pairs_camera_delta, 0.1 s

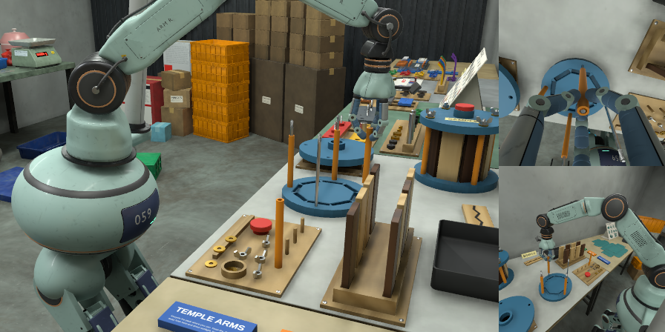R 287 -77 1211, -2 94 34, -62 25 -74, 9, tips 0 -10 146, 11 7 146, -12 7 147. Base. Camera 516, 0 -94 -33

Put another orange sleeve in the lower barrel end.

position x=-1 y=+27 z=+10 rotation rx=+0.0 ry=+0.1 rz=-0.2 grip=-9 thumb thumb_x=+0 thumb_y=+9 thumb_z=-5 index index_x=-11 index_y=-5 index_z=-6 middle middle_x=+14 middle_y=-8 middle_z=-8 | base forward=+0 left=+0 turn_left=+0.0
